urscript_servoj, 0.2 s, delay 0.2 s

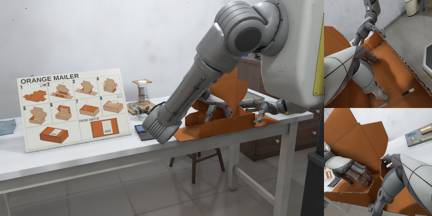R joints 49 60 -96 121 129 34 5, 486 -90 788, 3 90 -44, 100 -1 5, 104, tips 9 -12 126, 27 139 119, 8 137 124, -13 128 125. L joints 27 28 -41 112 60 -75 -32, 504 37 767, 1 -2 -100, -1 100 -2, 101, tips 9 6 134, 25 -110 135, 7 -110 135, -11 -110 131. Torso joints 718. Base. Camera -555 670 1263, 89 -31 -32, -34 -94 -3
servoj([0.8541, 1.0475, -1.6740, 2.1158, 2.2510, 0.5865, 0.0789]) # right
rq_move(0) # right
set_thumb([0.009, -0.012, 0.126]) # right
set_index([0.027, 0.139, 0.119]) # right
set_middle([0.008, 0.137, 0.124]) # right
set_ring([-0.013, 0.128, 0.125]) # right
servoj([0.4632, 0.4842, -0.7219, 1.9524, 1.0489, -1.3118, -0.5542]) # left
rq_move(8) # left
set_thumb([0.009, 0.006, 0.134]) # left
set_index([0.025, -0.110, 0.135]) # left
set_middle([0.007, -0.110, 0.135]) # left
set_ring([-0.011, -0.110, 0.131]) # left
set_torso([0.718])
set_base([0.000, 0.000, 0.0000])

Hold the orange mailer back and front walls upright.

servoj([0.8476, 1.0507, -1.6703, 2.1143, 2.2225, 0.5647, 0.0931]) # right
set_thumb([0.009, -0.011, 0.126]) # right
set_index([0.027, 0.138, 0.120]) # right
set_middle([0.008, 0.136, 0.125]) # right
set_ring([-0.012, 0.125, 0.127]) # right
servoj([0.4646, 0.4791, -0.7374, 1.9369, 1.0399, -1.3198, -0.5524]) # left
rq_move(12) # left
set_thumb([0.010, 0.004, 0.135]) # left
set_index([0.024, -0.110, 0.136]) # left
set_middle([0.008, -0.111, 0.136]) # left
set_base([0.000, 0.000, 0.0001])
